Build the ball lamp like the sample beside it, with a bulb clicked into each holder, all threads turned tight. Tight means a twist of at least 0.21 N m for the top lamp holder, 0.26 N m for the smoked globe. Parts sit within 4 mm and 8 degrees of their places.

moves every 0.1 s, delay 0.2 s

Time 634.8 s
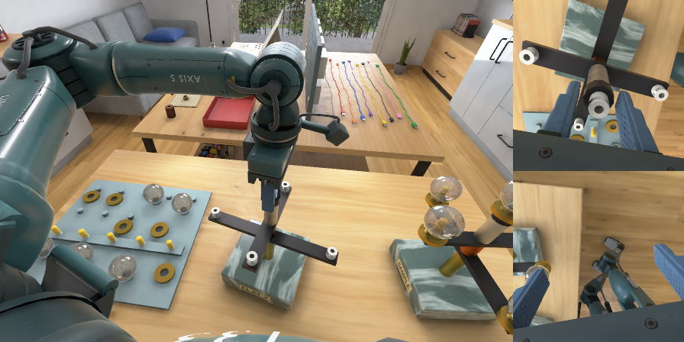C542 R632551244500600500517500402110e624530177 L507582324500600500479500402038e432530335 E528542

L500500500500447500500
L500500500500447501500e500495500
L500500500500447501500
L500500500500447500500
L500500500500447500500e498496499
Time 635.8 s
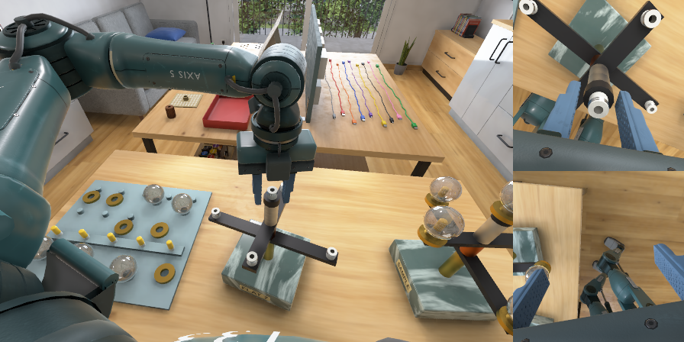C542 R632551244500600500517500402110e624530177 L507582324500600500598500519038e432527335 E528542

L500500500500469501500
L500500500
L500500500500498500500
hold
hold
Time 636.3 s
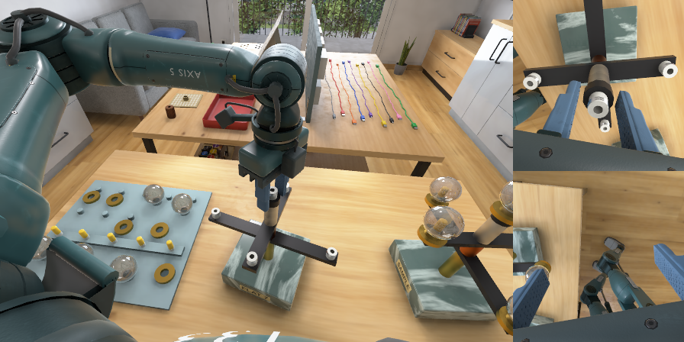C542 R632551244500600500518500402110e624530177 L507582324500600500565500576038e432526335 E528542

L500500500500507500489
L500500500500516500500
L500500500500532500500
L500500500500545499500e500502500
L500500500500551499500
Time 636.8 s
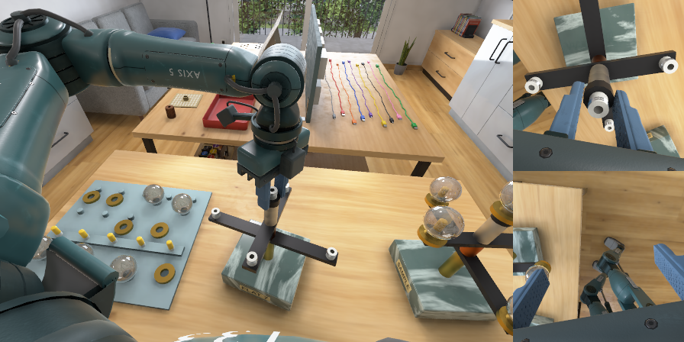C542 R632551244500600500517500402110e624530177 L507582324500600500573500568030e432526335 E528542

L500500500500553499496
L500500500500554500500
L500500500500553499500e500503500
L500500500500553499500
L500500500500553499500
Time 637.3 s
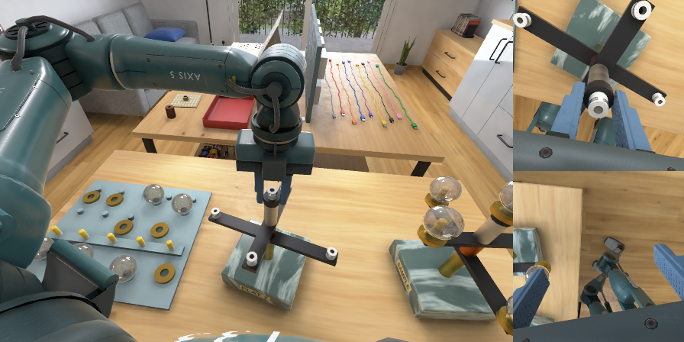C542 R632551244500600500517500402110e624530177 L507582324500600500599500483029e432528335 E528542

L500500500499553499500
L500500500499553499500e500502500
L500500500500553499500
L500500500500553499500
L500500500500553500500
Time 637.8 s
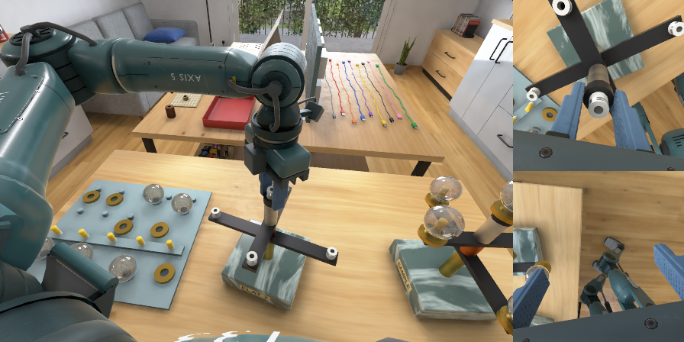C542 R632551244500600500517500402110e624530177 L507582324500600500540500408029e432530335 E528542

L500500500500553500500e501500500
L500500500500553499500
L500500500500553499500
L500500500500553499500
L500500500500553500500
